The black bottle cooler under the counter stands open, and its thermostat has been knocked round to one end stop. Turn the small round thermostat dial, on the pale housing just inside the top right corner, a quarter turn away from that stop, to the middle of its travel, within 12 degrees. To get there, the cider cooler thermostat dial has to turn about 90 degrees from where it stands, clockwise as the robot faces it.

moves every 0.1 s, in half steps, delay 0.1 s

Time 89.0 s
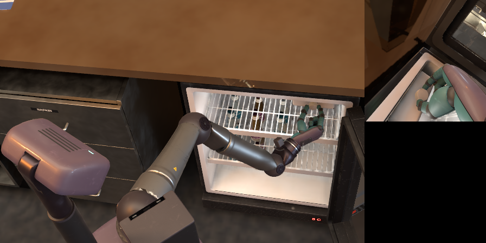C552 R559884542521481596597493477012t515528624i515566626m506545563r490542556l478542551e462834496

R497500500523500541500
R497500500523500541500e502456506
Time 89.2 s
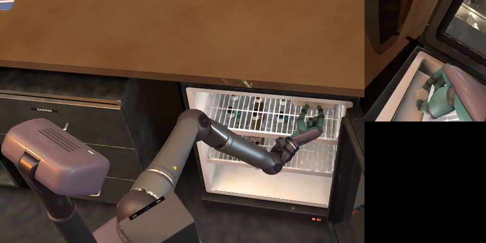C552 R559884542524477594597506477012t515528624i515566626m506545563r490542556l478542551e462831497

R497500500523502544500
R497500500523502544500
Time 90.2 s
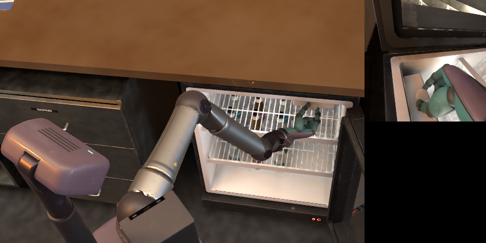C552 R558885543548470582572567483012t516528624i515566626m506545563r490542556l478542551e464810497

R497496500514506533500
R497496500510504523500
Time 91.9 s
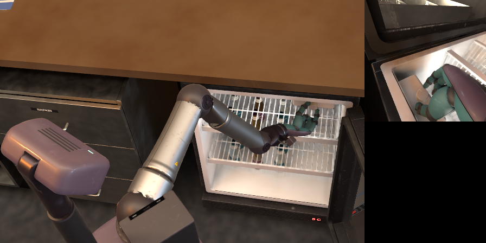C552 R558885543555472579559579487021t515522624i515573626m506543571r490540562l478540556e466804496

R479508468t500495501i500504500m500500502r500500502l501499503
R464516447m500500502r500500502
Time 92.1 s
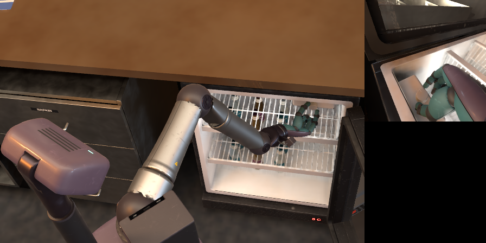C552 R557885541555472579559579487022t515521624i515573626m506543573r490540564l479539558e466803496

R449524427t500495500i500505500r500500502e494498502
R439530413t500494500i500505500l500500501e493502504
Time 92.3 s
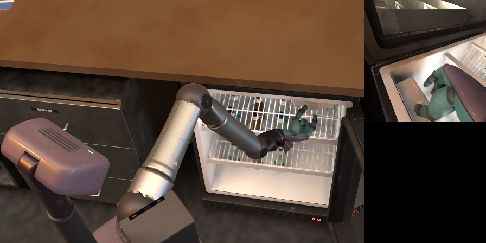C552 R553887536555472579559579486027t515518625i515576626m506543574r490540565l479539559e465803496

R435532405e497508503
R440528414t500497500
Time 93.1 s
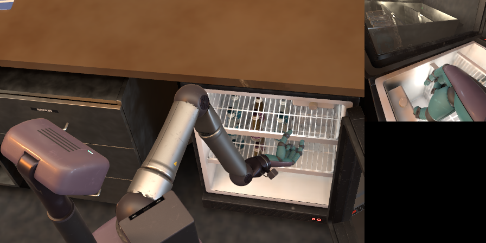C552 R541893519555472579559579486033t515514625i515580626m506543574r490540566l479539559e464805497

hold
hold
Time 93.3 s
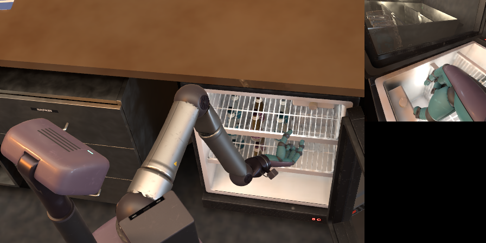C552 R541893519555472579559579487033t515514625i515580626m506543574r490540566l479539559e464805497

hold
hold
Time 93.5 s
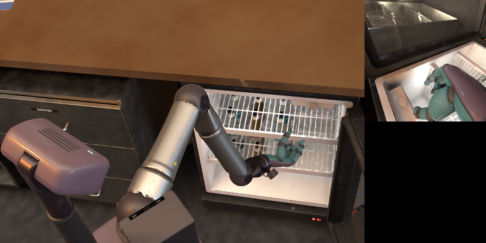C552 R542893519555472579559579487033t515514625i515580626m506543574r490540566l479539559e464805497

hold
hold
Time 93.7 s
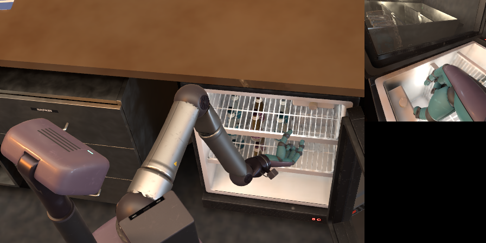C552 R542893519555472579559579487033t515514625i515580626m506543574r490540566l479539559e464805497

done
